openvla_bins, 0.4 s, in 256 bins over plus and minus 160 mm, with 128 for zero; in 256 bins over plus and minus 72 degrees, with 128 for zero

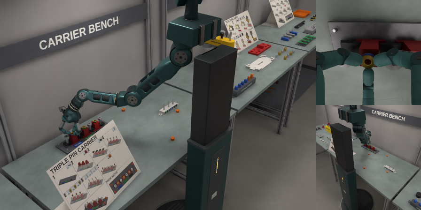R -468 158 1883, -7 88 48, 93 -11 34, 19, tips 0 -19 136, 15 9 136, -14 8 136. Base. Camera 1174, -1 -85 -52

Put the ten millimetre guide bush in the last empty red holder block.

128 128 128 128 128 128 37 128 125 129 132 130 130 124 131 130 128 128 128
